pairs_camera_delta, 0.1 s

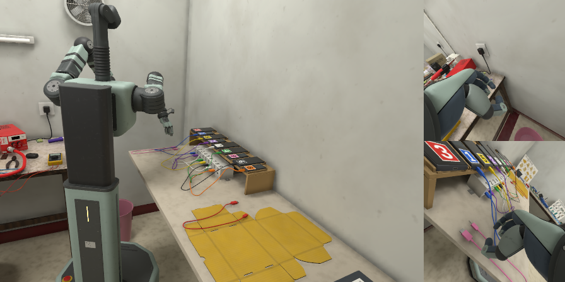R -262 -34 1721, 3 92 38, 49 32 -81, 14, tips 14 21 91, 15 58 92, 5 36 62, -8 34 55. L -719 -204 1740, -3 65 76, 100 9 -3, 11, tips 15 -23 90, 15 -56 92, 5 -37 62, -9 -34 55. Base. Camera 647, 8 -94 -33

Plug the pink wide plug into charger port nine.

R: position x=-3 y=+36 z=+12 rotation rx=+0.4 ry=+0.5 rz=+0.0 grip=+1 thumb thumb_x=+0 thumb_y=+0 thumb_z=+0 index index_x=+0 index_y=+0 index_z=+0 middle middle_x=+0 middle_y=+0 middle_z=+0 ring ring_x=+0 ring_y=+0 ring_z=-1 | L: position x=+0 y=+0 z=+0 grip=+1 thumb thumb_x=+0 thumb_y=+0 thumb_z=+0 index index_x=+0 index_y=+0 index_z=+0 middle middle_x=+0 middle_y=+0 middle_z=+0 ring ring_x=+0 ring_y=+0 ring_z=+0 | base forward=+0 left=+0 turn_left=+0.0
